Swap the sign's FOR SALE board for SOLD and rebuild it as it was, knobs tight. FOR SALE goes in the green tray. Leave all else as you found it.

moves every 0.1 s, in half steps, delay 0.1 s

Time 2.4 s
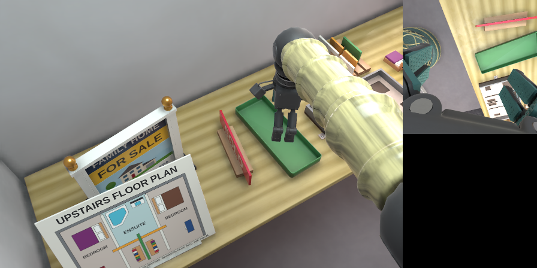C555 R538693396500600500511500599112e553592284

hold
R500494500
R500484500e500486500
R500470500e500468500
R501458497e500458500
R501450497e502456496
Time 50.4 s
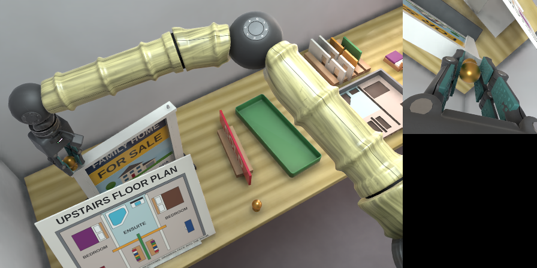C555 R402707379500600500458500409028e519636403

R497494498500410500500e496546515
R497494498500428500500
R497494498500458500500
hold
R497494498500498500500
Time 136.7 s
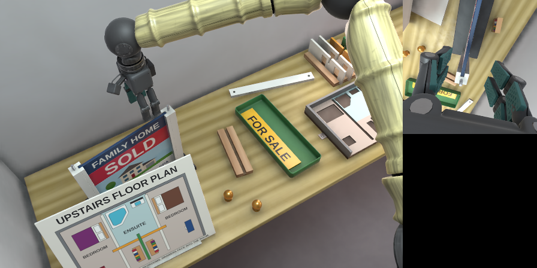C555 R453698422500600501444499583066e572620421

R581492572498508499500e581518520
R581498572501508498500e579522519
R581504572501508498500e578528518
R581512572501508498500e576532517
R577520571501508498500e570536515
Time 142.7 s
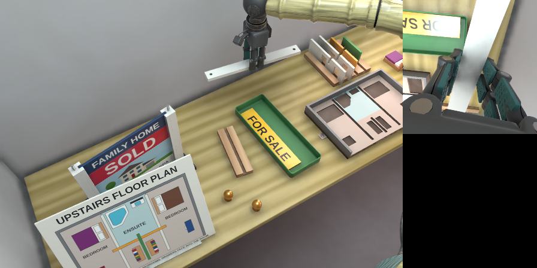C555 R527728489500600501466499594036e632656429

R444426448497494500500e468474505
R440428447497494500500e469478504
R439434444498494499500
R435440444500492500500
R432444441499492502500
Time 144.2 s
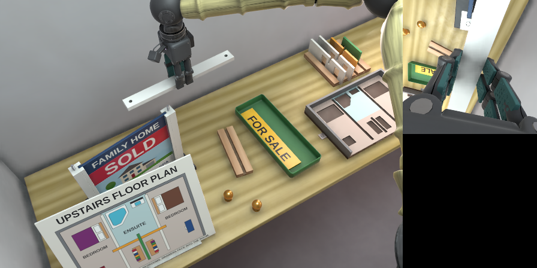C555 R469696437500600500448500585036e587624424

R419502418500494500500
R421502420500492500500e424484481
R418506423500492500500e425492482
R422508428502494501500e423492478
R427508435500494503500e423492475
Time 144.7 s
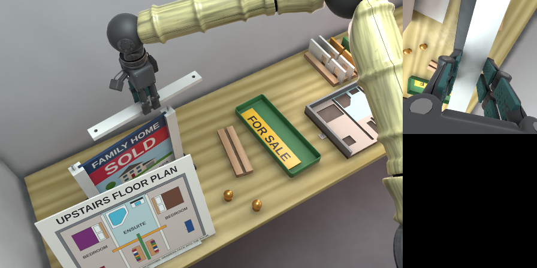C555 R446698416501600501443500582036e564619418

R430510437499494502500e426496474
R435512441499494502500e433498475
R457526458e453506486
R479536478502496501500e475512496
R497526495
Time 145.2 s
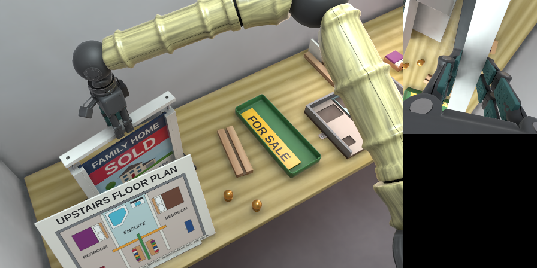C555 R432704403500600500439500579036e549619413

hold
hold
R500496497
hold
hold
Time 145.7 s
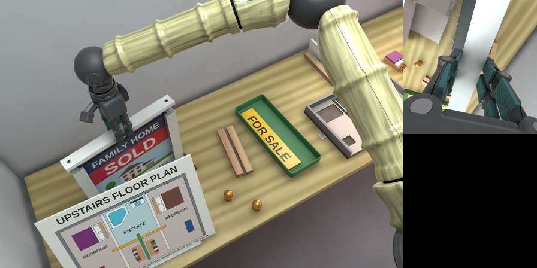C555 R432705403500600500438500579036e549620413

R500506500
R500514500
R501516498
R501514498
hold
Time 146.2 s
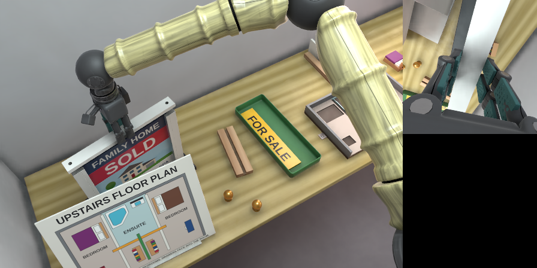C555 R432708403500600500438500579036e548621413

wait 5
R500498497
hold
hold
hold
R500508500
R500518500
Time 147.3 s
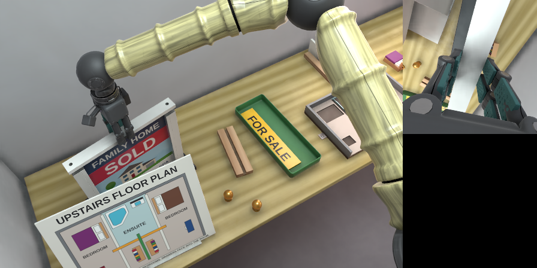C555 R432709403500600500438500579036e548621413

R500520497
R500514497
R500506497
hold
R500500500
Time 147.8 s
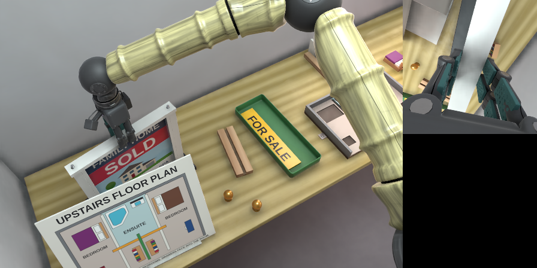C555 R432713403500600500438500579036e547622414

hold
R500500500498500499523
hold
hold
hold
R500494497
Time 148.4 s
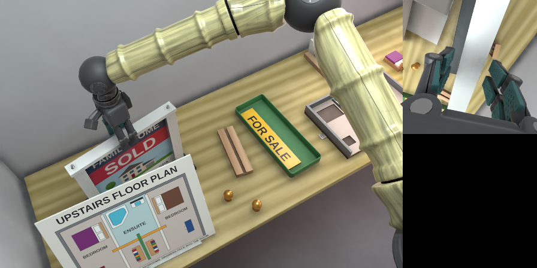C555 R432713403500600500438501579059e547622414

R500472497e506494499
R501450498502504501500e512484497
R512436497502516501500e519472495
R527438491500528500500e531466496
R555462485500538500500e553468504
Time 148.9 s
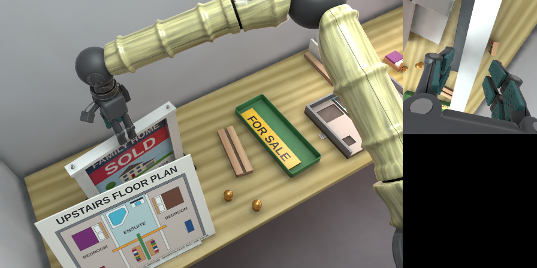C555 R434702403500600500445500584059e552617413

R583488479498544499500e574472510
R600500477498546499500e586478514
R607502475500548500500e593482515
R606502472498550499500e594486513
R606502472500550497500e592490509
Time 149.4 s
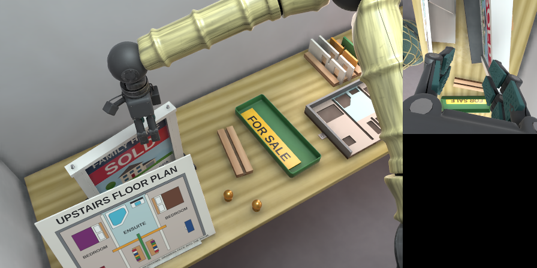C555 R458699397499600500485500599059e576611416

R606504472500548497500e593494508
R605506473498548499500e595500506
R605512473498552499500e593506508
R605522473500554497500e589514507
R599536474500556497500e583520507
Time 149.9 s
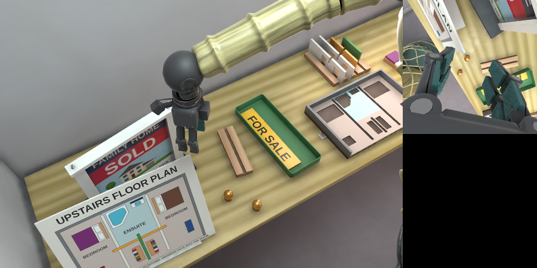C555 R487702390499600500533500594059e603612418

R593548476498558499500e576528507
R583562479498558499500e567532509
R575574480500558497500e548536510
R562586483500556497500e530534511
R551592487498554499500e517532511
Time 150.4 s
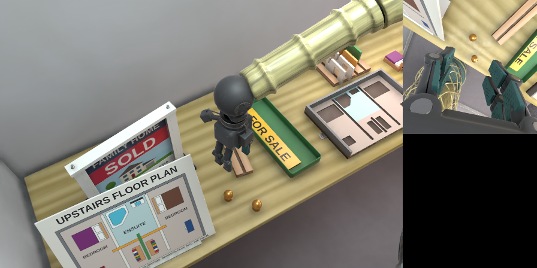C555 R511718384500600500578500563059e619621421

R543596488498552499500e503528512
R536600490500550500500e489530514
R530602491500548500500e484534518
R530600491500548500500e481538518
R530600491500548500500e478542518
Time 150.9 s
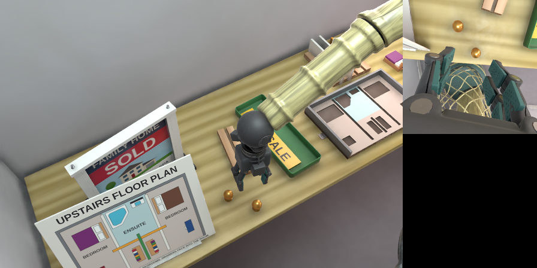C555 R521746382500600500598500519059e616630425

R527596491500546500500e475546519
R518580494500538500500e476540517
R507556498500528500500e479530511
R501530498500514500500
hold
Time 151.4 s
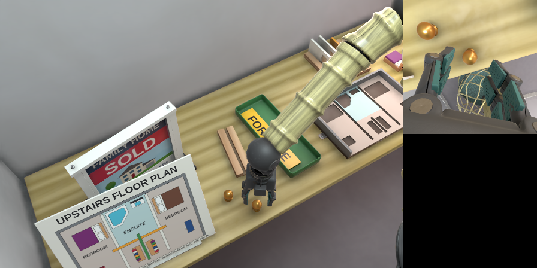C555 R527768380500600500599500484059e610639429

hold
R501498498
R501502498500500500486
R500516500
R500530500
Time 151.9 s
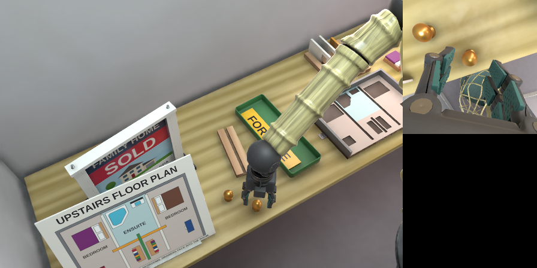C555 R527769380500600500599500484051e609640429

R498536499
R498538499
R500536500
R500532500
R500518500
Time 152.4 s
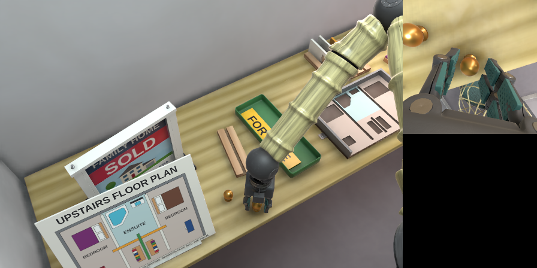C555 R526779381500600500599500484045e601643431

hold
hold
R500498497500500500460
R500500497500500500460
R498500499500500500462
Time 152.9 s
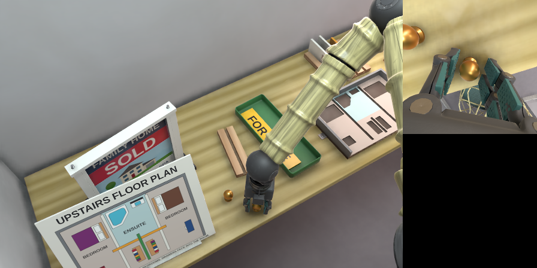C555 R526781381500600500599500484030e601643431

R500500500
R501496498
R501480498e517496498
R498460499502492501500e525486494
R495446503502466501500e521466489
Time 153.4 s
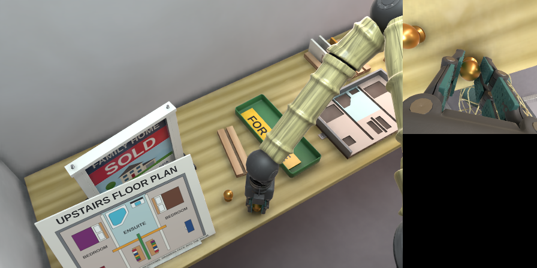C555 R527778381500600500599500484029e605642431

R489440507500440500500e512452484
R476440514501426498500e498446483
R468442521501420498500e491448483
R463442527500418500500e494452482
R462444529500418500500e497462485
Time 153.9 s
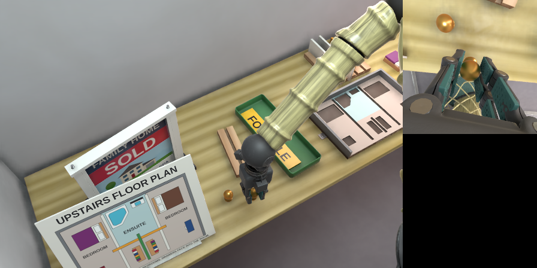C555 R521762384500600500589500545029e606628426

R460446527500416500500e494472488
R461446527502416501500e500478490
R461444527502418501500e503482492
R459442529500416500500e507506501
R459442529500414500500e508512503
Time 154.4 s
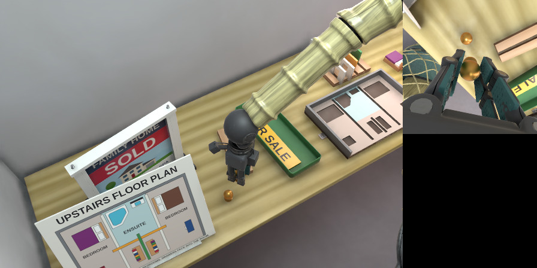C555 R510746392500600500531500595029e607624424

R459444529502414501500e504504501
R459444529502414501500e496498499
R459442529500414500500e493496499
R458440531500412500500e488496499
R458442531502410501500e484496498
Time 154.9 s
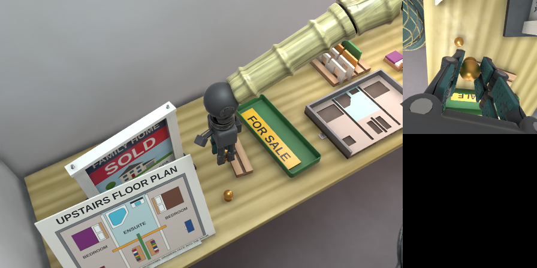C555 R499730401500600499450501587029e606624424

R456442529502410501500e486496499
R456438529502410501500e483496499
R456438529500410500500e480496500
R456440529500410500500e476494499
R457440532502408501500e476496499
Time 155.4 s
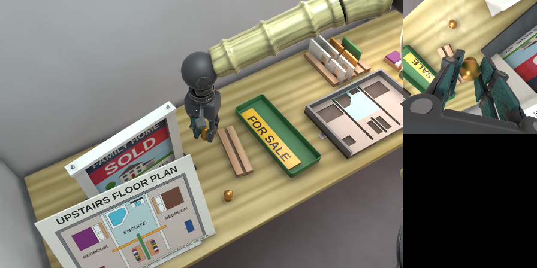C555 R487714409501600499402501519029e601623424

R458440531502408501500e476496499
R456442529500410500500e470496499
R451444533500410500500e466496498
R449452536502410501500e460498499
R447458538502410501500e456500498
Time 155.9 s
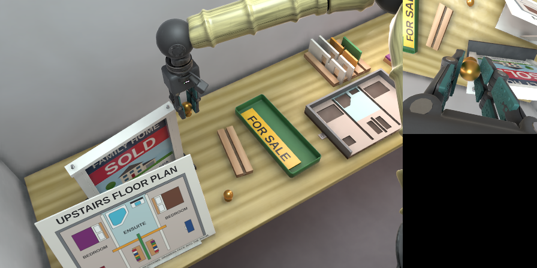C555 R474698419501600499422500437029e592622424

R447464537502414501500e453504498
R454472532502428501500e459516503
R466480524502448501500e469514504
R484490510502474501500
hold
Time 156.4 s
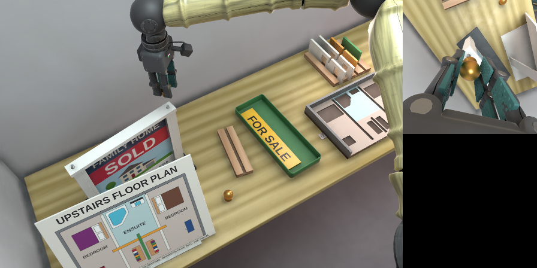C555 R462690428500600500476500403029e582624424

hold
R500498497500500500500
hold
R498504499
R501520498500496500500
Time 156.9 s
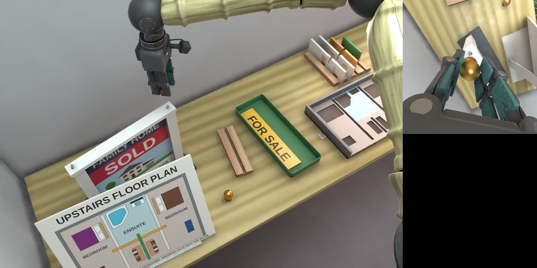C555 R462690427500600500477500403029e582624424

R502538497500492500500
R501550498500492500500
R501550498500492500500
R501540498500494500500
R500526497500496500500e498516506
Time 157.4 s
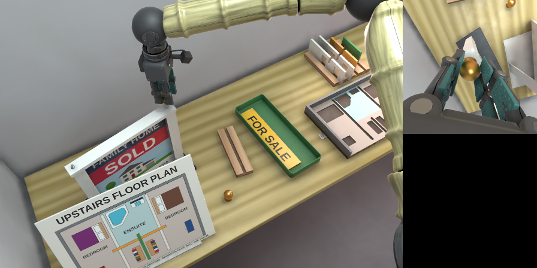C555 R463702427500600500484500401029e582628425

R500518497
R498514499
R501510498
hold
hold
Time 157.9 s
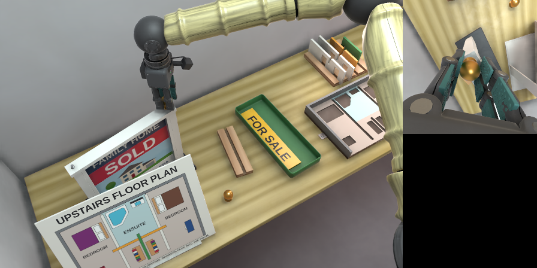C555 R462705427500600500485500401029e581629426

R502506497500544500500
R502506497500588500500e497486495
R502506497500602500500
R502506497500604500500
R502506497500606500500e496482492
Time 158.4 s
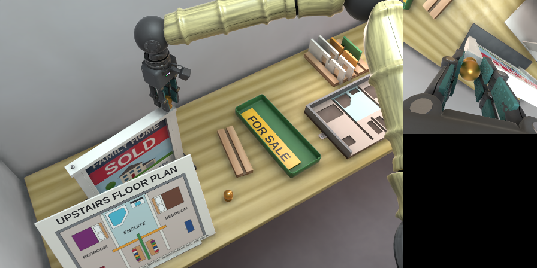C555 R462705428500600500423500436029e580624424

R502506497500604500500
R502506497498604499500
R502506497500604500500e493478489
R502506497500606500500
R502506497500606500500e493476487
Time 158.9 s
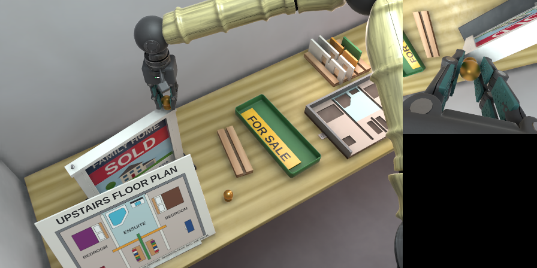C555 R462705428500600500404500528029e579618421

R501506496500604500500
R501506496500604500500e492472484
R500506497500606500500
R501506498500608500500e488468480
R500506497500610500500
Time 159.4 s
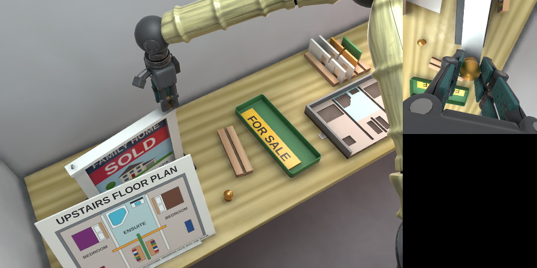C555 R463705428500600500472500596029e576610416

R501506498500610500500e483464474
R501506498498610499500
R501506498498610499500e476460469
R501506498498610499500
R501506498498610499500e469460462
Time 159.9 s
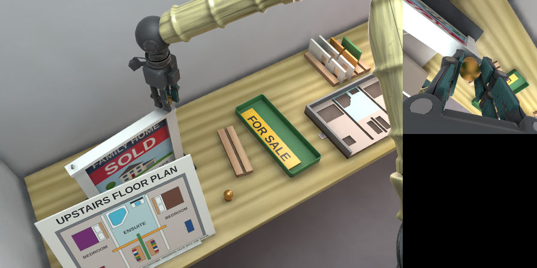C555 R462705427499600500568501573029e571598407

R501508498498610499500
R501508498498610499500e463460456
R501508498498610499500e460462453
R501508498500610497500e457462451
R503508500500610497500e454464446
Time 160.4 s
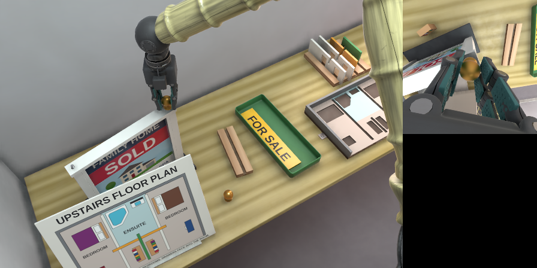C555 R462705427499600500598501479029e561587395

R503508500500610497500e449466442
R503508500500612497500e444468438
R503508500500612497500e441472436
R503508500500610497500e440478434
R504508501500610497500e440482434
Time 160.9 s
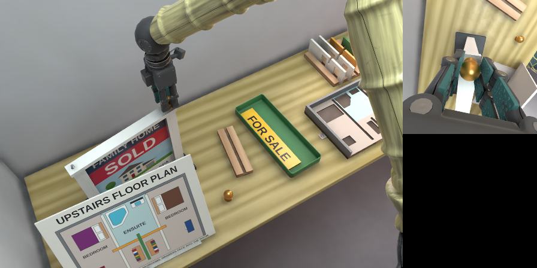C555 R462705427499600501531501405029e548579378

R506508499500600497500e440488440
R506508499500578497500e440492440
R506508499500552497500e445498447
R506508499500524497500e465502470
Re486504492
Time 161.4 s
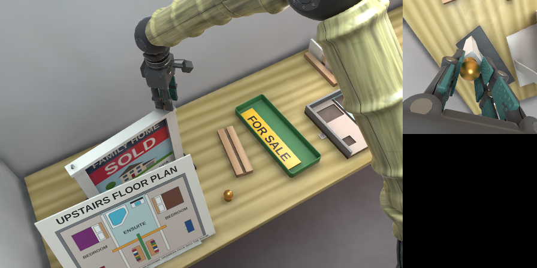C555 R462705427499600501471501404029e536576364

R506508499498502499500
hold
R506508499498500499513
hold
hold
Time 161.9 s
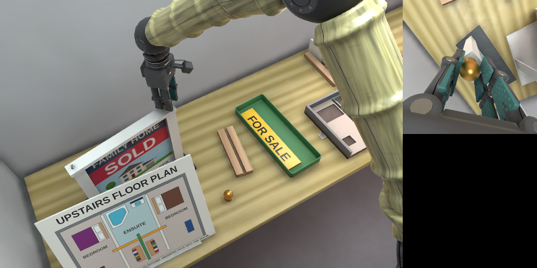C555 R462706427500600500470500404042e535576364

hold
R500498497500480500500
R500498497500436500500
R500498500500404500500e549508557
R500498503500392500500
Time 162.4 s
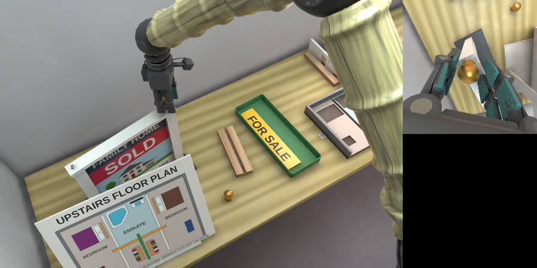C555 R463706427500600500512500401042e541577371

R500500500500392500500e556518567
R498500496500392500500
R498498496500392500500e555528566
R498498499500392500500
R502500501497392500500
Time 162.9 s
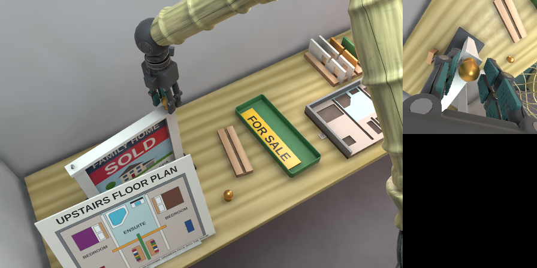C555 R462706427500600501592500461042e556583389

R500500500497392500500e547540560
R498498499500392500500e544544558
R500498497500394500500
R500498497500392500500e536544549
R498500499500394500500
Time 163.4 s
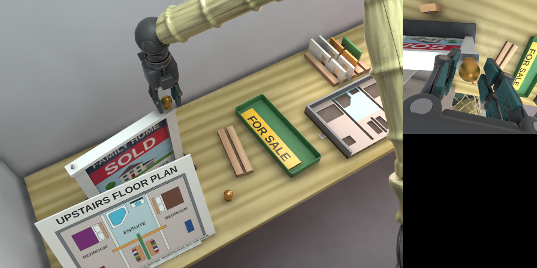C555 R463706427500600500581500559042e568595404

R498500499499394502500e531544542
R498498499499392502500
R501498498500390500500e526544535
R501500498500392500500
R500500497500392500500e518540529
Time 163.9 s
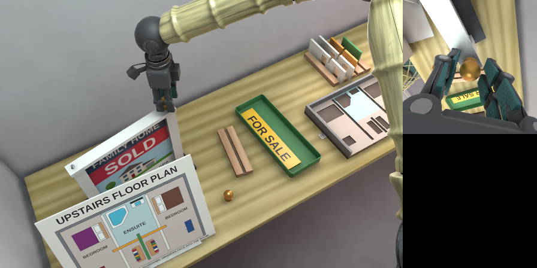C555 R463706427500600500490500599042e575607414

R498498499500394500500
R500498500500394500500e514536524
R500500497500394500500
R500498497500396500500e512532517
R500498497500398500500
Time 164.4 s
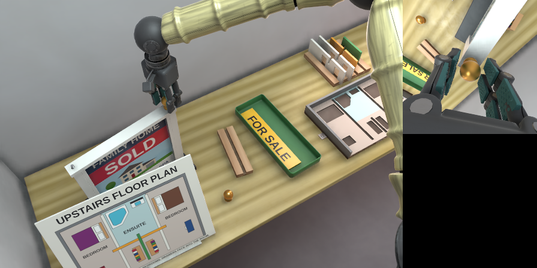C555 R463706427501600500410501544042e578616420

R498498499499398502500
R501500498500398500500e510528516
R501500498500396500500
R498498499500396500500e506526512
R498498499500396500500
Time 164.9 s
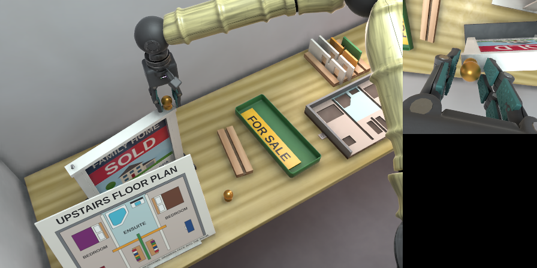C555 R463706427500600500414500449042e580623423

R500498497500398500500
R500498497500400500500e507522511
R500498497500412500500
R500500500500430500500
R500500500500458500500
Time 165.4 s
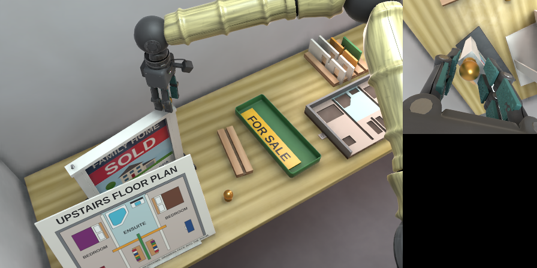C555 R463705427500600500483500402042e581628426

hold
R500498497500498500500
hold
R500498497500500500460
hold
hold
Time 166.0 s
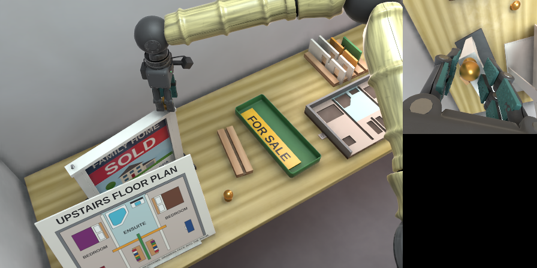C555 R463705427500600500489500401031e581628426

hold
R500500497500506500500
R500500497500540500500e498498499
R500500497500580500500
R498500499500600500500e496482492
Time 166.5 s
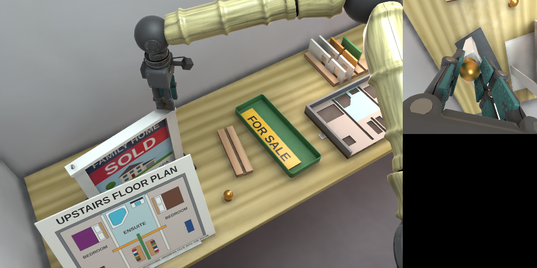C555 R463705427500600500469500405029e581627425

R498500499500604500500
R498500499500602500500e496480492
R500500500500602500500
R500500500500604500500e496478489
R500500500500604500500
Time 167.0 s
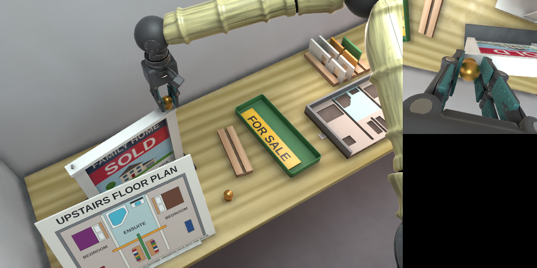C555 R462705427500600500404500473029e580621422

R500500500500604500500e493474487
R500500500500602500500
R501500498500604500500e490472484
R501500498501602498500
R501500498501604498500e488468480
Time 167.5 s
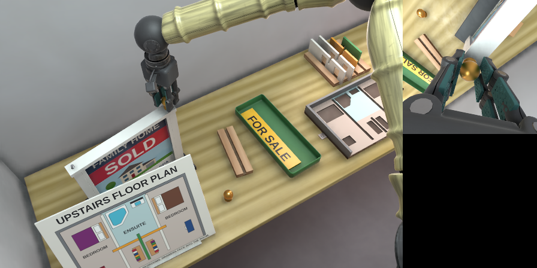C555 R462705427500600500425500566029e577613418

R501500498500606500500
R501500498500608500500e484464475
R501500498500608497500
R501500498500608497500e480462471
R502502497498608499500
